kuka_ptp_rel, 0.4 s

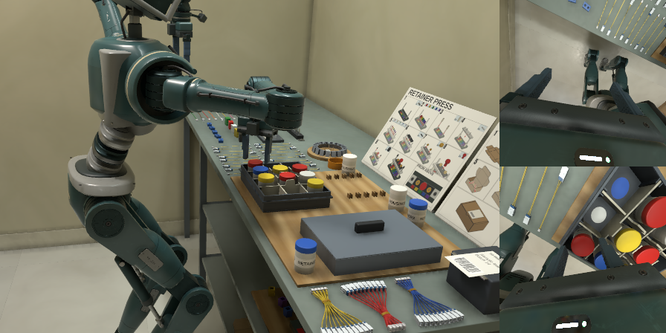R joints 87 49 -91 128 -94 89 38, 342 -159 89, 0 0 -100, 66 -76 0, 59. L joints 13 128 26 131 -36 90 -134, 240 258 324, 0 0 -100, 0 -100 0, 110. Torso joints 342. Base. Camera -271 -1431 566, 40 85 -34, 91 -41 4

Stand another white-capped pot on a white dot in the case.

R: PTP_REL {A1 2.00, A2 -2.79, A3 3.23, A4 -14.82, A5 2.48, A6 1.55, A7 -12.53}
R: GRIP(61.4)
